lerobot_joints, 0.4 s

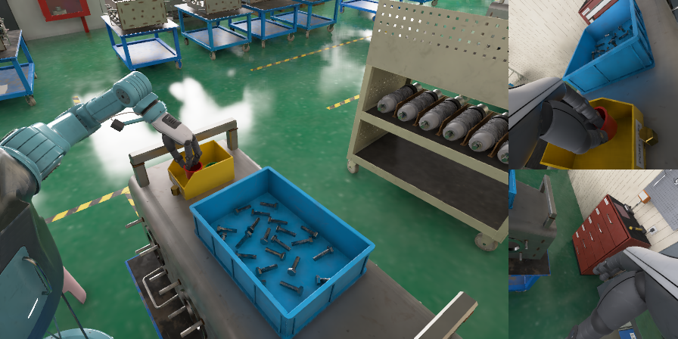R joints 20 108 58 119 -66 101 -135, 372 -330 1129, 0 0 -100, 100 0 0, 96, tips 15 -12 123, 21 106 124, 4 106 125. L joints -33 58 79 138 88 -78 9, 381 421 897, 10 -2 -99, -98 17 -10, 1, tips 15 -37 124, 21 -53 125, 4 -54 126. Torso joints 132. Camera 675 -197 1408, -14 77 -63, 99 17 -1
{"right_j1.pos": 19.9, "right_j2.pos": 108.4, "right_j3.pos": 58.4, "right_j4.pos": 119.1, "right_j5.pos": -65.7, "right_j6.pos": 101.0, "right_j7.pos": -134.8, "right_grip.pos": 100, "right_thumb_x.pos": 15.0, "right_thumb_y.pos": -12.0, "right_thumb_z.pos": 123.1, "right_index_x.pos": 21.2, "right_index_y.pos": 105.6, "right_index_z.pos": 124.3, "right_middle_x.pos": 4.0, "right_middle_y.pos": 106.3, "right_middle_z.pos": 125.3, "left_j1.pos": -32.8, "left_j2.pos": 58.1, "left_j3.pos": 79.4, "left_j4.pos": 138.5, "left_j5.pos": 87.9, "left_j6.pos": -78.3, "left_j7.pos": 8.7, "left_grip.pos": 2, "left_thumb_x.pos": 15.3, "left_thumb_y.pos": -37.0, "left_thumb_z.pos": 124.2, "left_index_x.pos": 21.2, "left_index_y.pos": -52.7, "left_index_z.pos": 125.4, "left_middle_x.pos": 4.2, "left_middle_y.pos": -54.2, "left_middle_z.pos": 125.6, "t1.pos": 132.1}

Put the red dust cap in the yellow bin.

{"right_j1.pos": 19.9, "right_j2.pos": 108.4, "right_j3.pos": 58.4, "right_j4.pos": 119.1, "right_j5.pos": -65.8, "right_j6.pos": 100.9, "right_j7.pos": -134.8, "right_grip.pos": 100, "right_thumb_x.pos": 15.0, "right_thumb_y.pos": -12.0, "right_thumb_z.pos": 123.1, "right_index_x.pos": 21.2, "right_index_y.pos": 105.6, "right_index_z.pos": 124.3, "right_middle_x.pos": 4.0, "right_middle_y.pos": 106.3, "right_middle_z.pos": 125.3, "left_j1.pos": -33.9, "left_j2.pos": 54.5, "left_j3.pos": 73.9, "left_j4.pos": 139.6, "left_j5.pos": 83.4, "left_j6.pos": -73.9, "left_j7.pos": 6.4, "left_grip.pos": 0, "left_thumb_x.pos": 14.8, "left_thumb_y.pos": -44.0, "left_thumb_z.pos": 122.2, "left_index_x.pos": 20.7, "left_index_y.pos": -49.2, "left_index_z.pos": 123.5, "left_middle_x.pos": 4.3, "left_middle_y.pos": -51.5, "left_middle_z.pos": 124.4, "t1.pos": 132.1}
